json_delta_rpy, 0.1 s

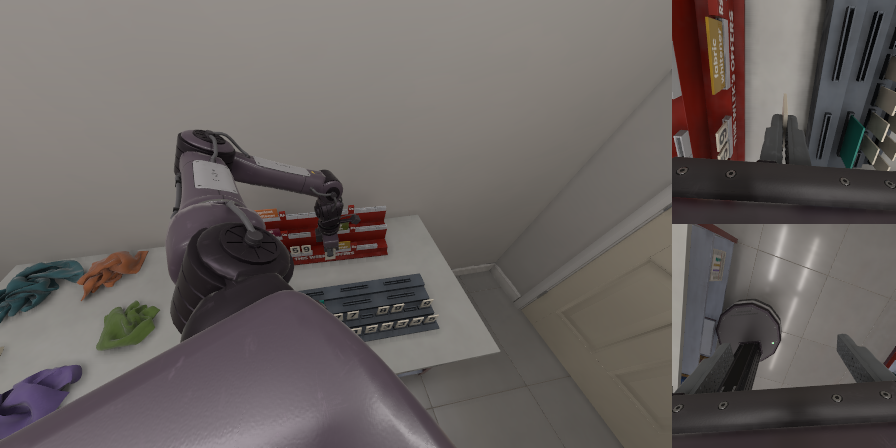R 398 -320 444, 0 0 -100, 0 -100 0, 110. L 342 485 188, 0 0 -100, -42 -91 0, 3. Base. Head 57 46. Camera 98 68 840, 37 58 -73, 84 -55 0

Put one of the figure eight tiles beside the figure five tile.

{"left": {"position": {"x": -2.0, "y": 22.1, "z": 2.6}, "rotation": {"roll": 0.1, "pitch": -0.1, "yaw": -0.3}, "grip": 0.00}}
